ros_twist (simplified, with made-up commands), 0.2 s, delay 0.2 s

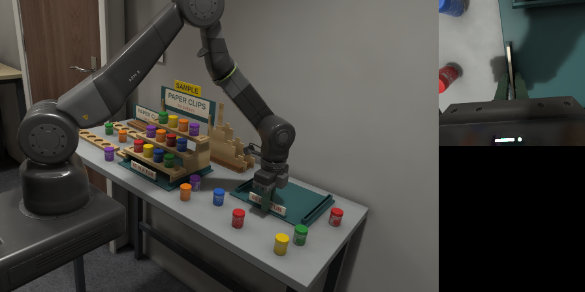R 499 -332 840, 3 -1 -100, 100 2 3, 11. Base. Camera -257 -732 1358, 73 57 -38, 64 -76 9

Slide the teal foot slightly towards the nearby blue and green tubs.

twist: {linear: {x: 0.002, y: -0.002, z: -0.002}, angular: {x: 0.00, y: 0.00, z: 0.00}}
gripper: {position: 0.000}
cmd_vel: {linear: {x: 0.000, y: 0.000}, angular: {z: 0.00}}
